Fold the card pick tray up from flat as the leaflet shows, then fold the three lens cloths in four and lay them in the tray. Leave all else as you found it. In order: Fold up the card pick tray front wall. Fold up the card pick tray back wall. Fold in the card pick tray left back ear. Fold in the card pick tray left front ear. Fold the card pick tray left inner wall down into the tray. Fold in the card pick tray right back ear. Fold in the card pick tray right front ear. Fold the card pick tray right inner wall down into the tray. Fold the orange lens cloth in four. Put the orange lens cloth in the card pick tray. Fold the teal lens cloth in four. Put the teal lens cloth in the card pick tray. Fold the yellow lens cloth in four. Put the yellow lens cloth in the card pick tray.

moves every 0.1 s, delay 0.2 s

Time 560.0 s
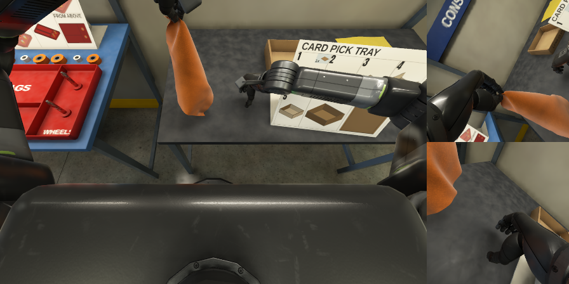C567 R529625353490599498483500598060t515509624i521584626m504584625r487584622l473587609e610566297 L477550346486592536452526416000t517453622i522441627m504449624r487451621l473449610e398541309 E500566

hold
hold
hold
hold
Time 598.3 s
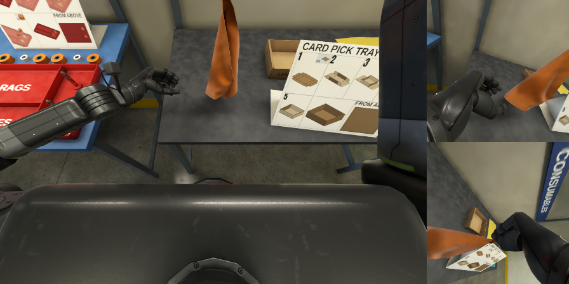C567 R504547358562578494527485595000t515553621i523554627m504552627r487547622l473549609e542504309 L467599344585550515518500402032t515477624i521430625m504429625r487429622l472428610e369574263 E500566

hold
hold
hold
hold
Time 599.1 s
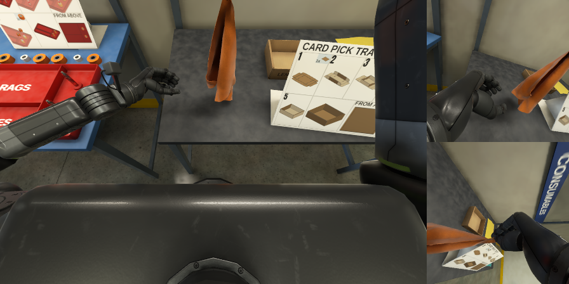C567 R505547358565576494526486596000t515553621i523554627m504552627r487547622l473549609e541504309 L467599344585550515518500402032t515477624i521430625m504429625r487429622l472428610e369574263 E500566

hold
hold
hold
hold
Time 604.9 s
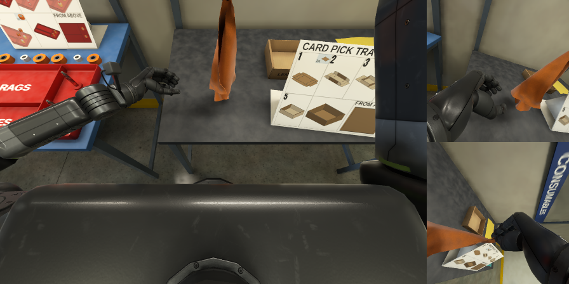C567 R505547358565576494526486596000t515553621i523554627m504552627r487547622l473549609e541504309 L467599344585550515518500402032t515477624i521430625m504429625r487429622l472428610e369574263 E500566

hold
hold
hold
hold
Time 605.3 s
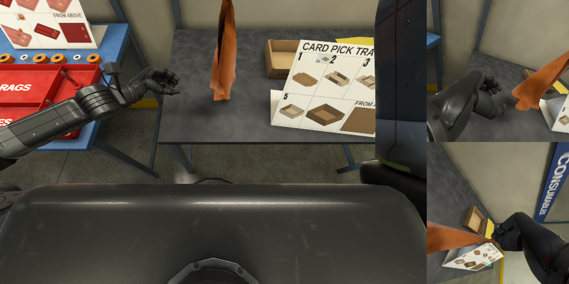C567 R505547358565576494526486596000t515553621i523554627m504552627r487547622l473549609e541504309 L467599344585550515518500402032t515477624i521430625m504429625r487429622l472428610e369574263 E500566

hold
hold
hold
hold
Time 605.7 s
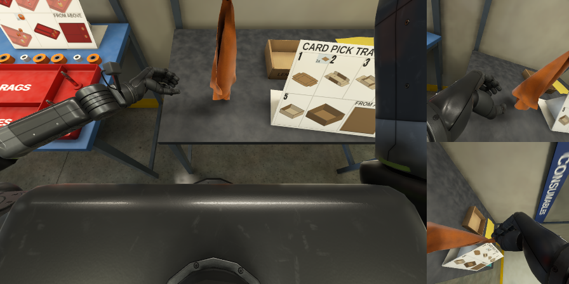C567 R505547358565576494526486596000t515553621i523554627m504552627r487547622l473549609e541504309 L467599344585550515518500402032t515477624i521430625m504429625r487429622l472428610e369574263 E500566

hold
hold
hold
hold
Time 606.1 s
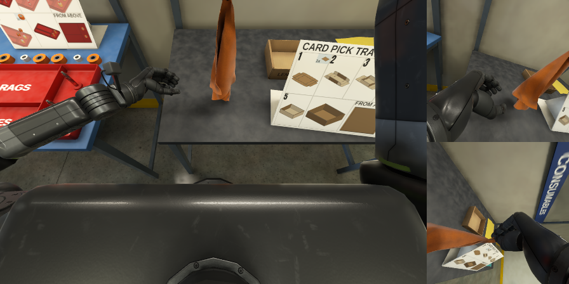C567 R505547358565576494526486596000t515553621i523554627m504552627r487547622l473549609e541504309 L467599344585550515518500402032t515477624i521430625m504429625r487429622l472428610e369574263 E500566

L507500494501494499500t500502500i500498500m500498500r500498500l500497500
L511501490501487498500t500503500i500497500m500497500r500497500l500496500
L514501487502482496500r500497500e516539492
L514500488502481496500e520541493
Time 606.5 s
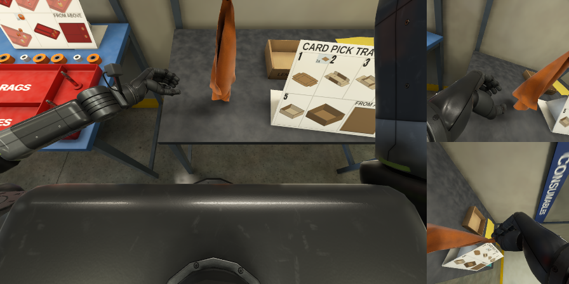C567 R505547358565576493526486596000t515553621i523554627m504552627r487547622l473549609e541504309 L468600343585549519522500402034t515477624i521429625m504428625r487428622l472426610e370576262 E500566

L514499488502481496500
L514500488502481496500
R501499499 L514500488502481496500
L514501488502482497500
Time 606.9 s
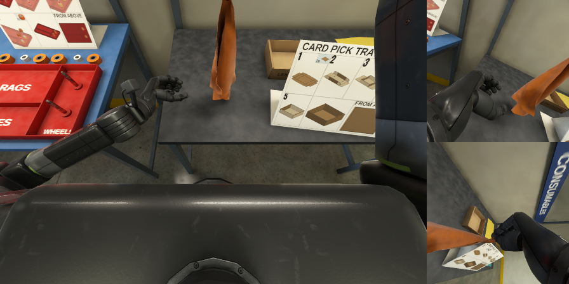C567 R505547358564576494526486596000t515553621i523554627m504552627r487547622l473549609e541504309 L473600339580544541545501411038t515479624i521427625m504427625r487426622l472424610e377591260 E500566

L515501488502482497500
L516501488502482497500e548540493
L519501491503482497500e554537495
L523501493503482498500e558533497
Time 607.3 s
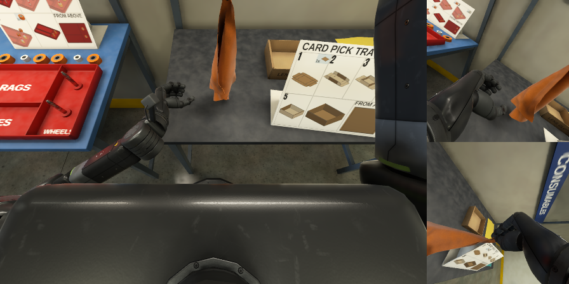C567 R505547358565576493526486596000t515553621i523554627m504552627r487547622l473549609e541504309 L477600336570539560565500424038t515479624i521427625m504426625r487426622l472424610e392609257 E500566

L526502495503483498500e561529497
L528501496503483498500e561523497
L527502496504483498500e559517497
L527501496504483498500e558512498
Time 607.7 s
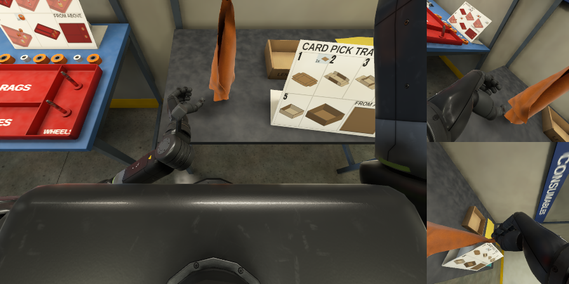C567 R505547358565576494526486596000t515553621i523554627m504552627r487547622l473549609e540504309 L484601334555535576581501442038t515479624i521427625m504426625r487426622l472424610e414622255 E500566

L527502495503483498500e555508498
L526501496503483499500e554504500
L526501496503483499500e551500502
L525501497503484498500e545497507
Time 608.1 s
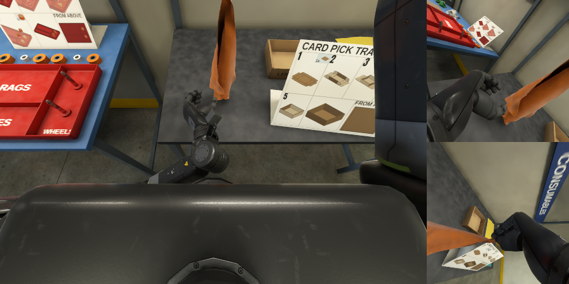C567 R504547358565576494526486596000t515553621i523554627m504552627r487547622l473549609e540504309 L494601333536530588592500462038t515479624i521427625m504426625r487426622l472424610e436628254 E500566

L517500498502489499500e528496508
hold
hold
L499499499
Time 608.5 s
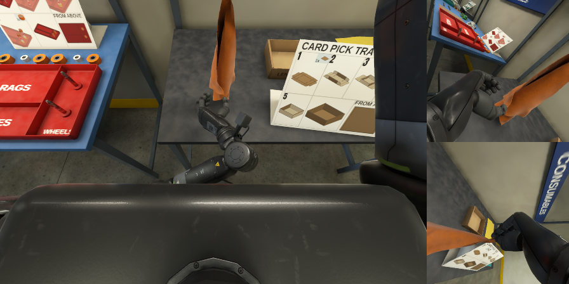C567 R504547358564576494526486596000t515553621i523554627m504552627r487547622l473549609e540504309 L501602332520526594598500479038t515479624i521427625m504426625r487426622l472424610e452627256 E500566

hold
hold
L504501503500500499500t500504500i500496500m500496500r500496500l500496500e501498506
L508502508t500506500i500494500m500494500r500494500l500494500e502497513
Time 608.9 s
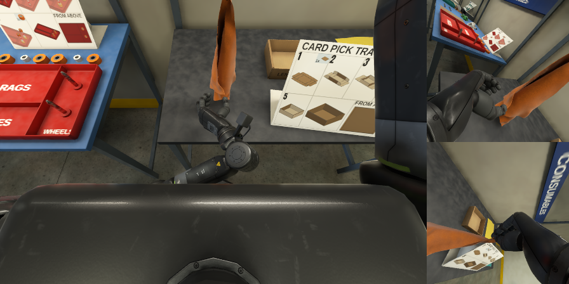C567 R504547358564576494526486596000t515553621i523554627m504552627r487547622l473549609e540504309 L501602332520526594598500479038t515479624i521427625m504426625r487426622l472424610e453627257 E500566

L508503515t500506500e500495522
L506504520e497493527
L504505523e494491529
L503504522e495491527
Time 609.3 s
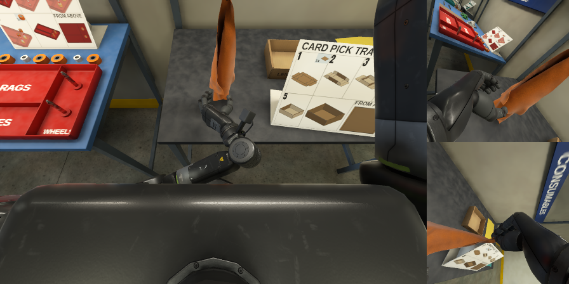C567 R504547358564576494526486596000t515553621i523554627m504552627r487547622l473549609e540504309 L503603336520526595598499479049t515485624i521421625m504421625r487421622l472418610e453626261 E500566

L502502515e496494518
hold
hold
hold
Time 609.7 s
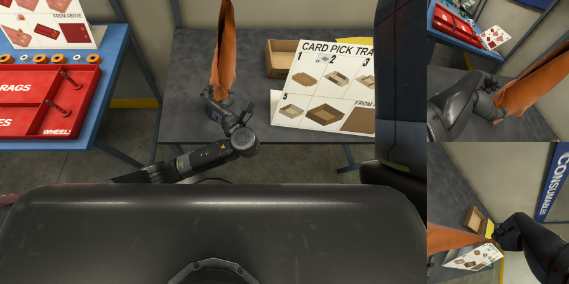C567 R504547358564576493526486596000t515553621i523554627m504552627r487547622l473549609e540504309 L504605343520526595598500480050t515486624i521421625m504421625r487420622l472418610e452622271 E500566

hold
hold
L505500501501500500500t500493500i500505500m500505500r500505500l500504500e502498505
L508501502l500503500e504496508
L508500502i500505500r500505500l500503500
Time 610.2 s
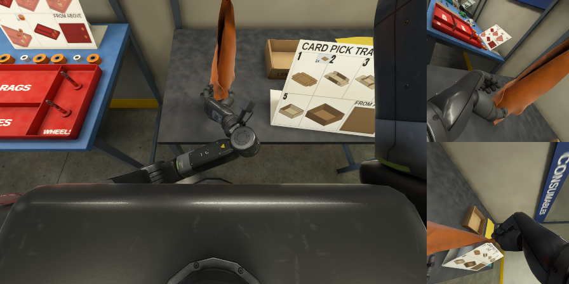C567 R504547358564576494526486596000t515553621i523554627m504552627r487547622l473549609e540504309 L504604343520526594598499479050t515486624i521421625m504421625r487420622l472418610e452622271 E500566

Lt500496500i500504500m500505500r500505500l500503500
Lt500496500i500504500r500505500l500503500
L500499499500500501500i500504500m500504500r500505500l500503500
Lt500496500i500504500m500504500r500505500l500504500
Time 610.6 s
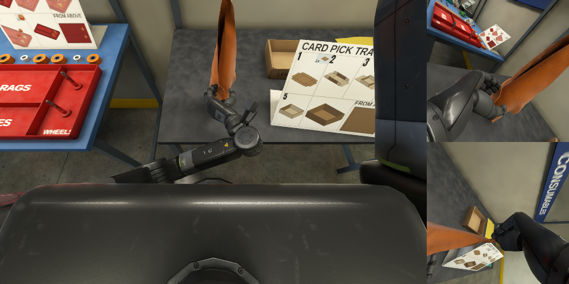C567 R504547358564576494526486596000t515553621i523554627m504552627r487547622l473549609e540504309 L506605344520525595598500479037t515479624i521427625m504426625r487426622l472422610e453621273 E500566

Lt500496500i500504500m500504500r500505500
Lt500496500i500504500m500504500r500505500l501504500
Lt500496500i500504500m500505500r500505500l501505500
Lt500496500i500504500m500504500r500505500l500505500
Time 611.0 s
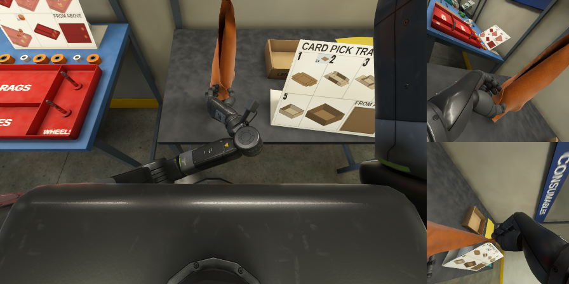C567 R504547358564576494526486596000t515553621i523554627m504552627r487547622l473549609e540504309 L506605344520525595598500479028t515474624i521432625m504432625r487433622l472427610e453621273 E500566

Lt500496500i500504500m500505500r500505500l500505500
Lt500496500i500504500m500505500r500505500l500506500
Lt500495500i500504500m500505500r500505500l500506500
Lt500495500i500505500m500505500r500505500l500506500
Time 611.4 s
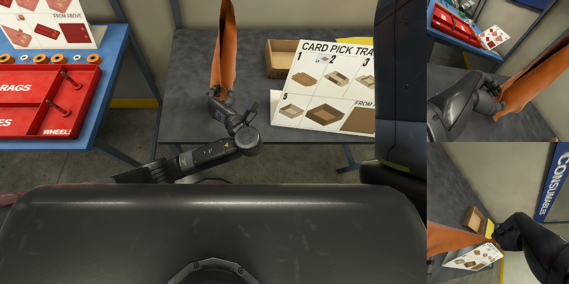C567 R504547358564576494526486596000t515553621i523554627m504552627r487547622l473549609e540504309 L506605344520526595598500479018t515470625i521437625m504437625r487439622l472432610e453621273 E500566

Lt500495500i500505500m500505500r500506500l500506500
Lt500495500i500505500m500505500r500506500l500506500
Lt500495500i500505500m500505500r500506500l500506500
Lt500495500i500505500m500505500r500506500l500506499
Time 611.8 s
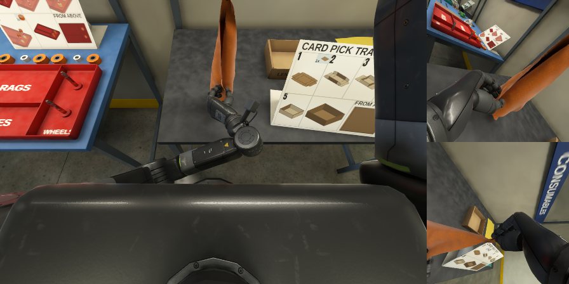C567 R504547358564576494526486596000t515553621i523554627m504552627r487547622l473549609e540504309 L506605344520526595598500479006t515464625i521442625m504443625r487445622l472440610e453621273 E500566

Lt500494500i500505500m500505500l500506499
Lt500493499i500506499m500506499l500505500
Lt500496499i499508498m500506499
Lt501480492i498512495m501507496
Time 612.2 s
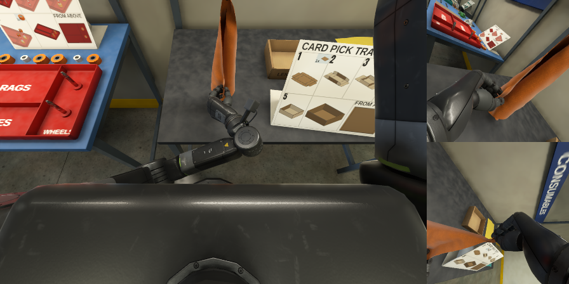C567 R504547358564576494526486596000t515553621i523554627m504552627r487547622l473549609e540504309 L506605344520526595598500479000t515461626i522446626m504448626r487453622l472448609e453621273 E500566

Lt504464483i497519492m501511494
Lt506452472i497525487m502514491
Lt506453473
Lt505457474i495525487
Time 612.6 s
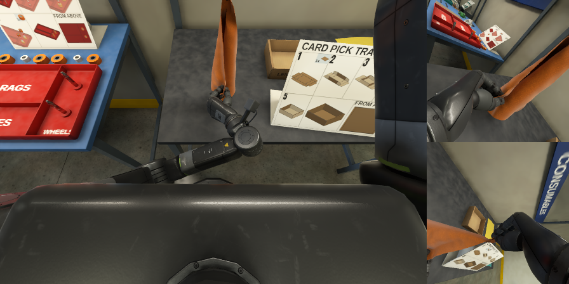C567 R504547358564576494526486596000t515553621i523554627m504552627r487547622l473549609e540504309 L506605344520526595598500479000t515461626i522448626m504448627r487453622l472451610e453621273 E500566

Lm503510494
hold
Lt506460475
hold
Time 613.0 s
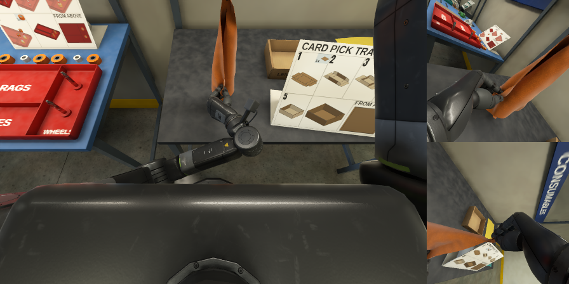C567 R504547358564576494526486596000t515553621i523554627m504552627r487547622l473549609e540504309 L506605344520526595598500479000t515455624i522447627m502452624r487453622l472451610e453621273 E500566

Lm502511494
hold
L499499500
hold
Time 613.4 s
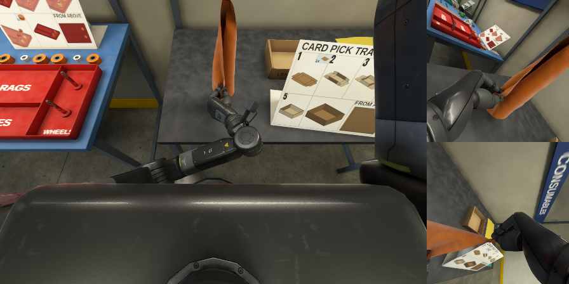C567 R504547358564576494526486596000t515553621i523554627m504552627r487547622l473549609e540504309 L506605344520526595598500479000t515455624i522447626m503452625r487453622l472451610e453621273 E500566

hold
hold
L492498499498508500500e484505493
L485495499497515501500e468508487
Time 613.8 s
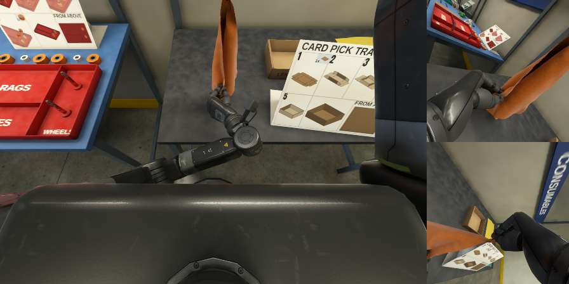C567 R504547358564576494526486596000t515553621i523554627m504552627r487547622l473549609e540504309 L506605344520526595598500479000t516455624i522447626m505451625r487453622l472451610e453621273 E500566

L479494498496519501500
L479492498496520501500
L479493499496520502500
L481493500497519502500i496527486
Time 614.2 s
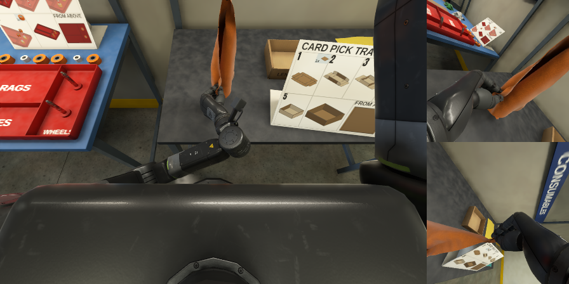C567 R504547358564576494526486596000t515553621i523554627m504552627r487547622l473549609e540504309 L502604344534529589594500465000t516454624i522447627m505451625r487453622l472451610e443623270 E500566

L488495499498513501500
hold
hold
hold
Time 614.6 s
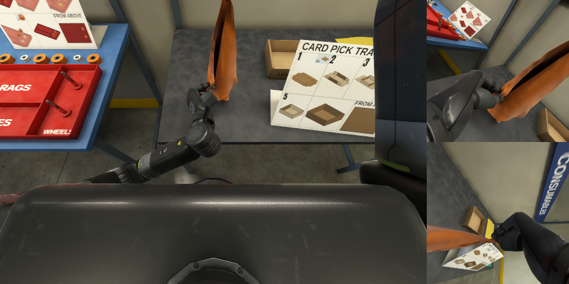C567 R504547358565576494526486596000t515553621i523554627m504552627r487547622l473549609e540504309 L496602343553534578582500443000t516454624i523446627m505451625r487453622l472451610e426622269 E500566

hold
hold
hold
hold
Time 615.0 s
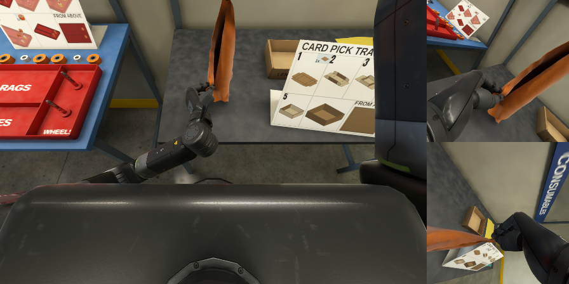C567 R504547358564576494526486596000t515553621i523554627m504552627r487547622l473549609e540504309 L496602343554534577582500443000t516454624i523446627m505451625r487453622l472451610e425622269 E500566

hold
hold
hold
hold
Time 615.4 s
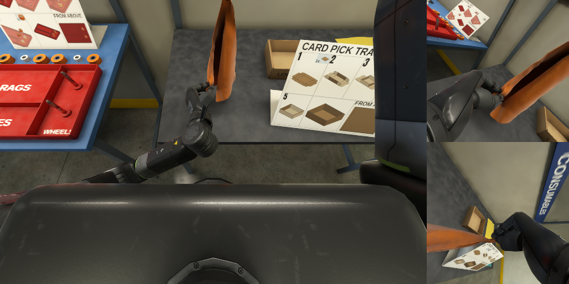C567 R504547358565576494526486596000t515553621i523554627m504552627r487547622l473549609e540504309 L496602343554534577582500443000t516454624i523446627m505451625r487453622l472451610e425622269 E500566

hold
hold
hold
hold
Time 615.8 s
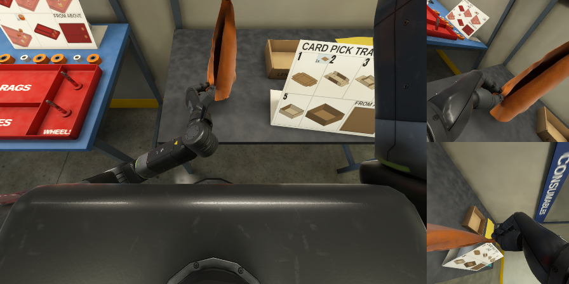C567 R504547358565576494526486596000t515553621i523554627m504552627r487547622l473549609e540504309 L496602343554534577582500443000t516454624i523446627m505451625r487453622l472451610e425622269 E500566

hold
hold
hold
hold
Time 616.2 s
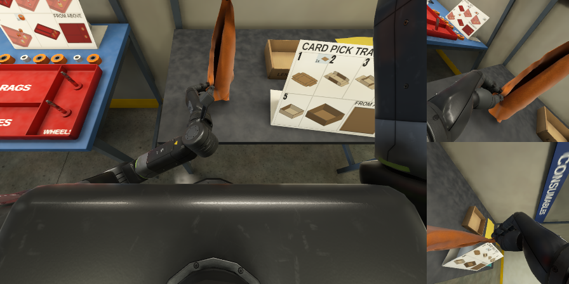C567 R504547358565576494526486596000t515553621i523554627m504552627r487547622l473549609e540504309 L496602343554534577582500443000t516454624i523446627m505451625r487453622l472451610e425622269 E500566

hold
hold
hold
hold
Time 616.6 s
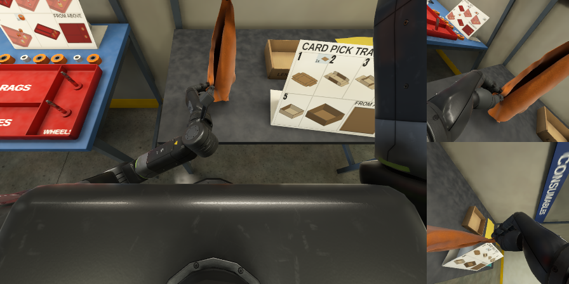C567 R504547358565576494526486596000t515553621i523554627m504552627r487547622l473549609e540504309 L496602343554534577582500443000t516454624i523446627m505451625r487453622l472451610e425622269 E500566

hold
hold
hold
hold
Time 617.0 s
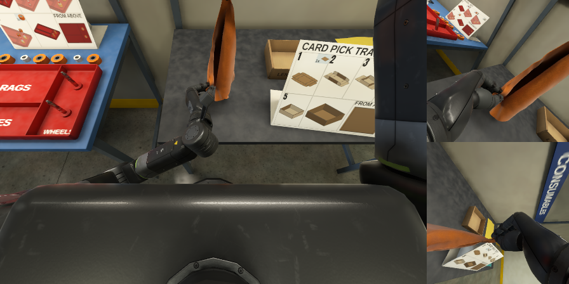C567 R504547358564576494526486596000t515553621i523554627m504552627r487547622l473549609e540504309 L496602343554534577582500443000t516454624i523446627m505451625r487453622l472451610e425622269 E500566

hold
hold
hold
hold
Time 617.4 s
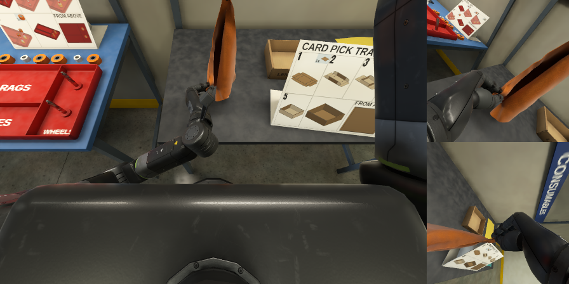C567 R504547358564576494526486596000t515553621i523554627m504552627r487547622l473549609e540504309 L496602343554534577582500443000t516454624i523446627m505451625r487453622l472451610e425622269 E500566

hold
hold
hold
hold
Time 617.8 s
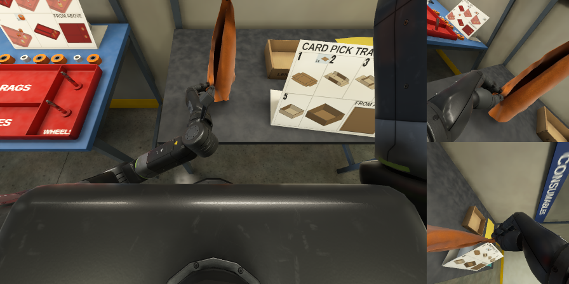C567 R504547358564576494526486596000t515553621i523554627m504552627r487547622l473549609e540504309 L496602343554534577582500443000t516454624i523446627m505451625r487453622l472451610e425622269 E500566

hold
hold
hold
hold
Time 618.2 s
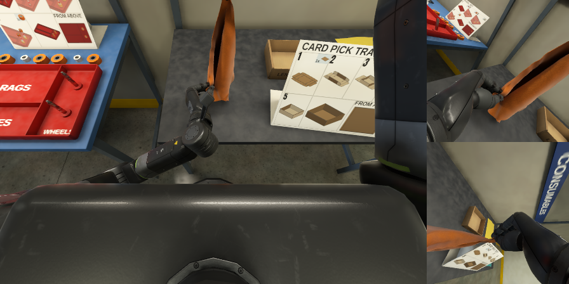C567 R504547358564576494526486596000t515553621i523554627m504552627r487547622l473549609e540504309 L496602343554534577582500443000t516454624i523446627m505451625r487453622l472451610e425622269 E500566

hold
hold
hold
hold
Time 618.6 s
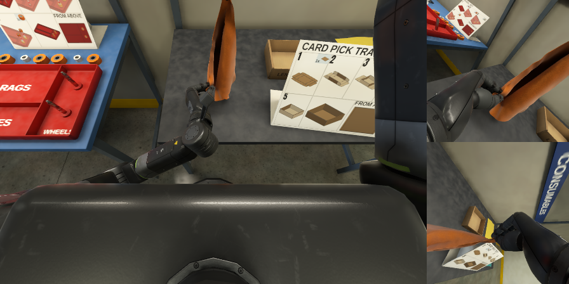C567 R504547358564576494526486596000t515553621i523554627m504552627r487547622l473549609e540504309 L496602343554534577582500443000t516454624i523446627m505451625r487453622l472451610e425622269 E500566

L493497501499507502500
L485494503497514504500e459485507
L479492504497519504500e445477508
L479491503497520504500e443472507
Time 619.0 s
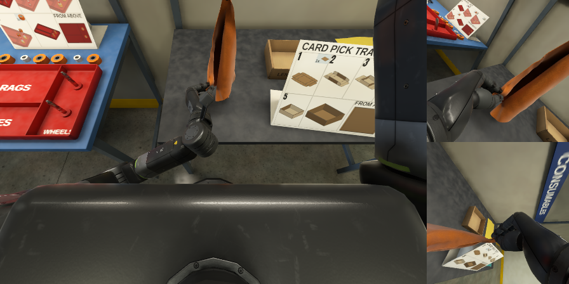C567 R504547358564576494526486596000t515553621i523554627m504552627r487547622l473549609e540504309 L495602343556535576581500441000t516454624i523446627m505451625r487453622l472451610e424621269 E500566

L481492503497520504500e445468504
L481492503496520505500
L482492503496520505500
L482492503497518504500
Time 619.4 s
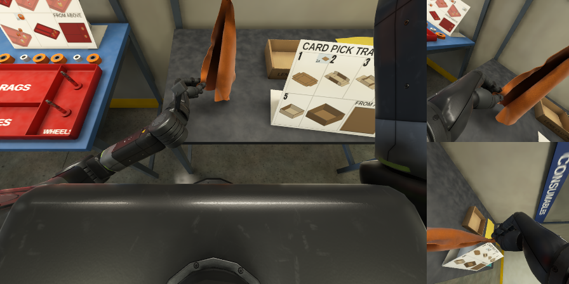C567 R504547358565576494526486596000t515553621i523554627m504552627r487547622l473549609e541504309 L488599344571541558563501422000t516453624i523446627m505450625r487453622l472451610e403611272 E500566

L488493502498512502500
hold
hold
L502500499500500501500
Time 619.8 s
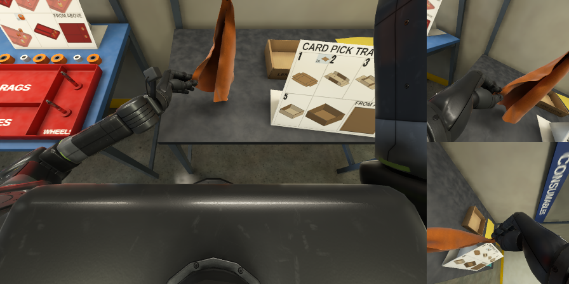C567 R505547358565576494526486596000t515553621i523554627m504552627r487547622l473549609e541504309 L482597345579547539544500410000t516453624i523446627m505450626r487453622l472451610e387597272 E500566

hold
hold
hold
hold
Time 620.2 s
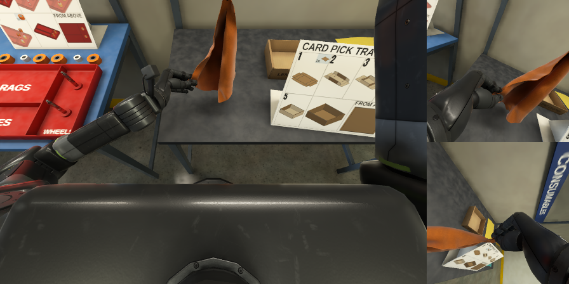C567 R505547358564576493526486596000t515553621i523554627m504552627r487547622l473549609e541504309 L482597345580547538543500410000t516453624i523446627m505450626r487453622l472451610e386597272 E500566

hold
hold
hold
hold
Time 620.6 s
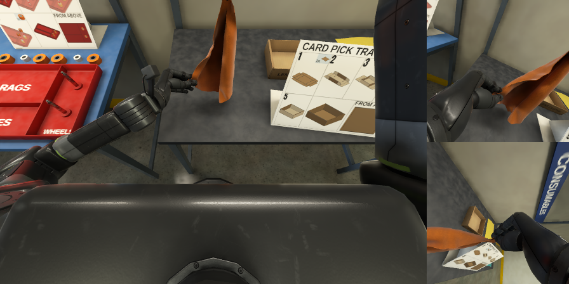C567 R505547358565576494526486596000t515553621i523554627m504552627r487547622l473549609e541504309 L482597345580547538543500410000t516453624i523446627m505450626r487453622l472451610e386597272 E500566

hold
hold
hold
hold
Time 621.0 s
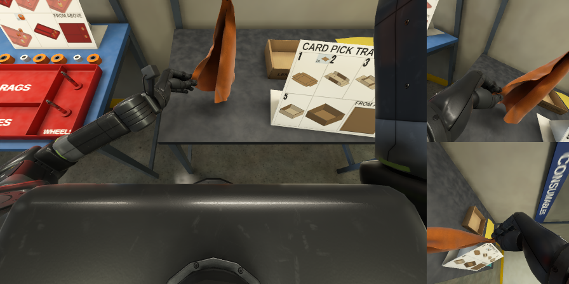C567 R505547358565576494526486596000t515553621i523554627m504552627r487547622l473549609e541504309 L482597345580547538543500410000t516453624i523446627m505450626r487453622l472451610e386597272 E500566

hold
hold
hold
hold
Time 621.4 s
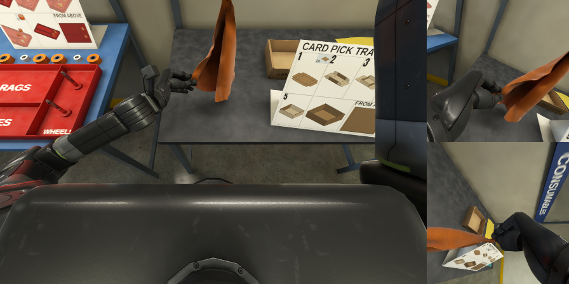C567 R505547358565576494526486596000t515553621i523554627m504552627r487547622l473549609e541504309 L482597345580547538543500410000t516453624i523446627m505450626r487453622l472451610e386597272 E500566

hold
hold
hold
hold
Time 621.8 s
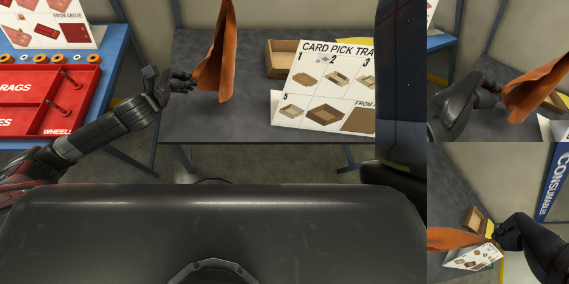C567 R505547358565576493526486596000t515553621i523554627m504552627r487547622l473549609e541504309 L482597345580547538543500410000t516453624i523446627m505450626r487453622l472451610e386597272 E500566

hold
hold
hold
hold
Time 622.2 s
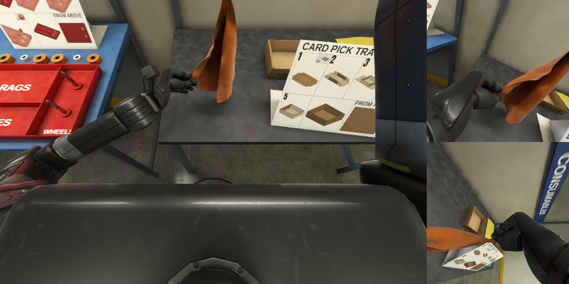C567 R505547358565576494526486596000t515553621i523554627m504552627r487547622l473549609e541504309 L482597345580547538543500410000t516453624i523446627m505450626r487453622l472451610e386597272 E500566

hold
hold
hold
hold
